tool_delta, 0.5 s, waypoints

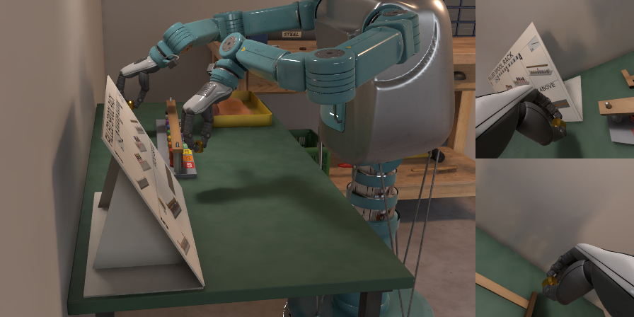R -286 427 1621, -16 99 0, -99 -16 2, 14, tips 15 30 124, 22 60 126, 4 59 125. L -78 424 1270, -2 100 -3, 69 4 72, 14, tips 14 -31 124, 21 -60 126, 4 -60 126. Base. Camera 535, 1 34 94, 100 -3 0

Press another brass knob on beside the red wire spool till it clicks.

R394443476500501498486t502515496i499489496m500495498 L551505490500502542486t501484495i499510497m501506498 B500500500
